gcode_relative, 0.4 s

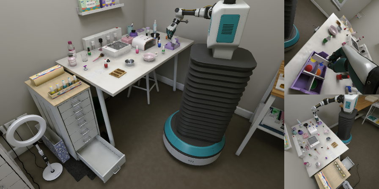R 376 -561 839, 11 2 -99, 46 89 7, 0, tips 15 40 125, 24 54 126, 6 55 125, -10 43 56, -22 42 51. Base. Camera 203 1158 1456, 20 -76 -62, -96 -27 1

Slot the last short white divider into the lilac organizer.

G91 G1 X0.6 Y0.4 Z-6.4 A-0.2 B1.0 C3.0 S0.0
